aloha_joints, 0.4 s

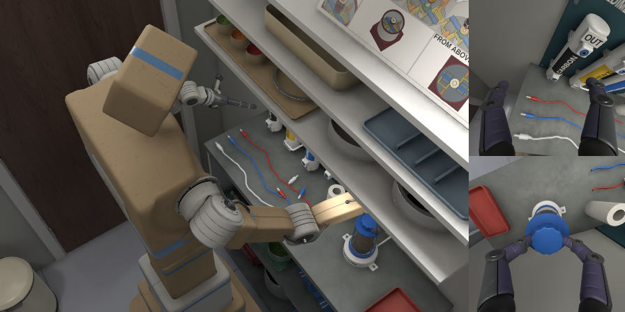R joints 43 4 17 65 -27 -109 -59, 498 -355 208, 0 0 -100, 35 94 0, 43, tips 0 -30 145, 0 30 146. L joints -8 7 8 112 -22 -51 134, 461 298 187, 79 -7 -61, 20 -91 36, 126, tips 0 75 146, 0 -74 147. Torso joints 730. Base. Camera -215 -782 1556, 31 52 -80, 83 -56 -4
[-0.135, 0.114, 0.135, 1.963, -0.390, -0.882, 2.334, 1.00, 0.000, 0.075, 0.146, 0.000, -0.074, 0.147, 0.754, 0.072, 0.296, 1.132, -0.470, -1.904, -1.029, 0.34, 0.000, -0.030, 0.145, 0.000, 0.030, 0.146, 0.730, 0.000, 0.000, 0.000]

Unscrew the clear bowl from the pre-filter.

[-0.134, 0.114, 0.135, 1.962, -0.390, -0.882, 2.334, 1.00, 0.000, 0.075, 0.146, 0.000, -0.074, 0.147, 0.768, 0.068, 0.333, 1.117, -0.561, -1.915, -1.175, 0.23, 0.000, -0.001, 0.134, 0.000, -0.012, 0.127, 0.730, 0.000, 0.000, 0.000]
